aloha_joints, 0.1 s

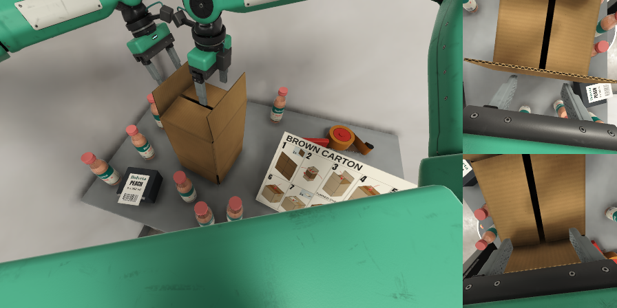R joints 114 22 -109 101 110 -76 23, 549 -38 392, 1 1 -100, 77 -64 0, 90. L joints 98 26 -98 76 118 -84 -83, 649 79 373, -22 -27 -93, -76 65 -1, 69. Torso joints 733. Base. Head -10 58. Camera 124 -11 748, 51 -9 -85, -17 -99 0
[1.713, 0.448, -1.704, 1.329, 2.067, -1.467, -1.442, 0.63, 1.987, 0.381, -1.904, 1.765, 1.914, -1.330, 0.403, 0.82, 0.733, 0.000, 0.000, 0.000, -0.173, 1.018]

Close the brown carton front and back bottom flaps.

[1.712, 0.449, -1.705, 1.330, 2.065, -1.465, -1.443, 0.63, 1.933, 0.374, -1.943, 1.782, 1.849, -1.270, 0.428, 0.82, 0.733, 0.000, 0.000, 0.000, -0.172, 1.017]
